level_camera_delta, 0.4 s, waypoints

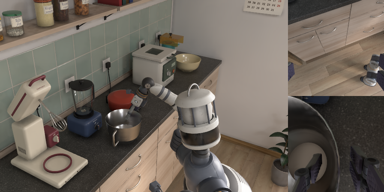R -66 941 1504, -44 90 2, 32 14 94, 45. L 26 773 648, -40 78 48, 79 3 61, 120. Camera 1043, 1 48 88, 100 -2 0

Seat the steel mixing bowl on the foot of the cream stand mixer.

R500500500500500500460 L500500500
